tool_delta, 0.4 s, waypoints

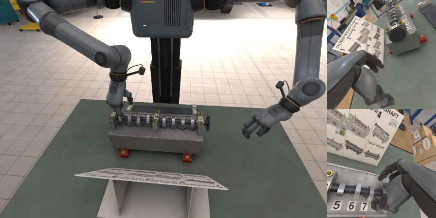R -167 479 503, 15 95 26, -46 30 -84, 32, tips 17 13 123, 27 80 125, 6 44 75, -13 40 67. L 362 522 411, 0 100 1, 95 0 32, 72, tips 17 -2 124, 28 -91 125, 6 -91 125, -13 -40 66. Base. Camera 704, -1 69 72, 100 2 0

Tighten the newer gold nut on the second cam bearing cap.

R521495523504486456501t500500500i500500500m500500500r500500500 L499500500500500500499t500499500i500500500m500501500r500500500 B500500500
